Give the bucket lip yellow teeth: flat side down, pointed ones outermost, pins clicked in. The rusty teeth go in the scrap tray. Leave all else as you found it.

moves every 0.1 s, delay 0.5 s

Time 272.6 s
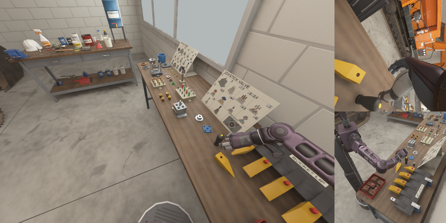C546 R573625315489589545403500476057t513505604i520574605m505574605r492534555l482533550e611578240

hold
hold
hold
hold
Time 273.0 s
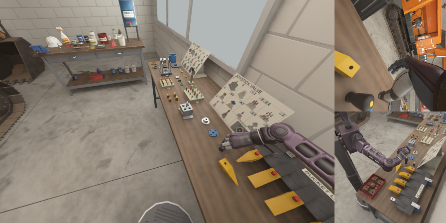C546 R573625315489589545403500476057t513505604i520574605m505574605r492534555l482533550e611578240

R502502490498497500500
R505505479496495499500
R508510469494492498500
R509518463493490497500
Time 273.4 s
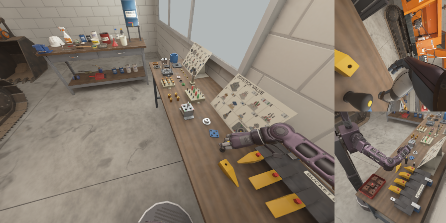C546 R574625315489589545403500476057t513505604i520574605m505574605r492534555l482533550e612578240

R508530468494491498500
R505538478495494499500
R503536488497497499500
R501528495
